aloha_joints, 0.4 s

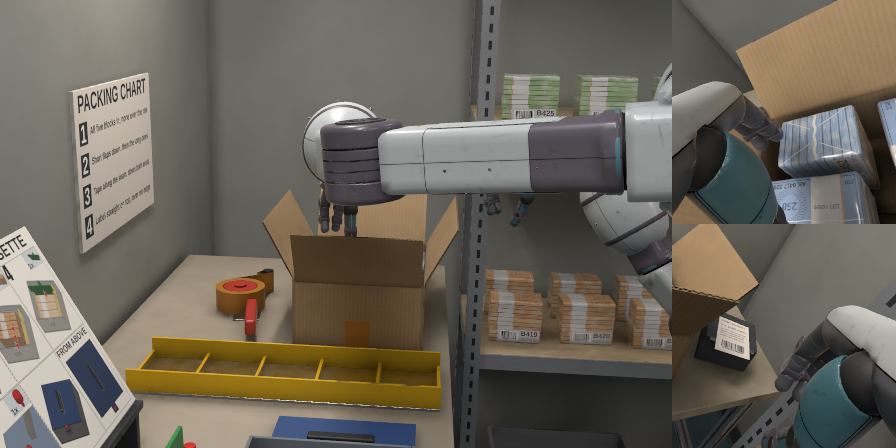R joints 6 21 41 139 21 -93 9, 438 -551 209, 21 -13 -97, 85 -47 24, 40, tips 21 28 153, 30 88 155, 6 88 154. L joints 96 3 -92 73 71 -52 23, 734 -305 192, -1 0 -100, -61 80 0, 119, tips 21 14 152, 30 -128 154, 6 -129 155. Torso joints 542. Base. Camera 107 1297 660, 36 -90 -25, -93 -37 1
[1.679, 0.056, -1.599, 1.282, 1.235, -0.900, 0.402, 1.00, 0.021, 0.014, 0.152, 0.030, -0.128, 0.154, 0.006, -0.129, 0.155, 0.113, 0.360, 0.711, 2.420, 0.368, -1.616, 0.161, 0.34, 0.021, 0.028, 0.153, 0.030, 0.088, 0.155, 0.006, 0.088, 0.154, 0.542, 0.000, 0.000, 0.000]

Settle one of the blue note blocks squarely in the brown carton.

[1.695, -0.034, -1.641, 1.282, 0.966, -1.084, 0.996, 1.00, 0.022, 0.013, 0.152, 0.030, -0.129, 0.154, 0.006, -0.129, 0.155, 0.109, 0.358, 0.708, 2.416, 0.365, -1.612, 0.159, 0.34, 0.021, 0.028, 0.153, 0.030, 0.088, 0.155, 0.006, 0.088, 0.155, 0.542, 0.000, 0.000, 0.000]
